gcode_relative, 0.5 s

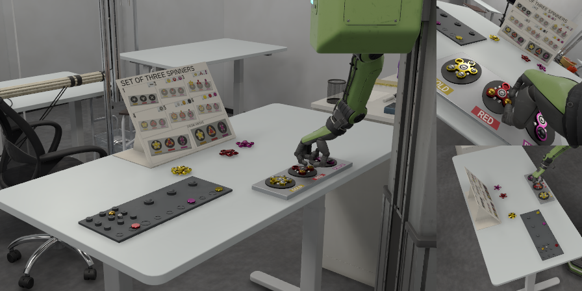R 36 -604 27, 7 11 -99, 83 -55 0, 8, tips 17 30 107, 17 64 108, 7 44 74, -10 40 66. Camera 283 1114 668, 2 -95 -32, -100 -2 0

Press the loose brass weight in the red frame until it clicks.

G91 G1 X0.3 Y0.3 Z5.4 A0.3 B0.0 C1.3 S0.6
M100 (thumb) 0.0 4.9 0.0
M100 (index) 1.3 -10.4 0.2
